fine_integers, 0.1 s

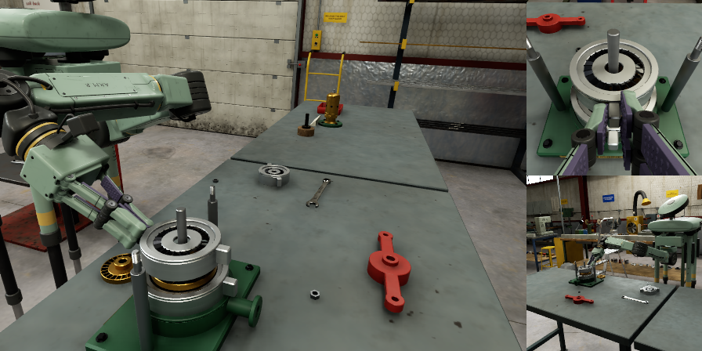R 657 -453 118, 81 -2 -59, -2 -100 0, 12. Base. Camera 925 -781 359, -25 89 -38, 96 29 4
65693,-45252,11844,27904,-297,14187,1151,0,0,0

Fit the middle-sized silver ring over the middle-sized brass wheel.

65696,-45152,10944,27887,-281,14215,0,-5,-18,-1
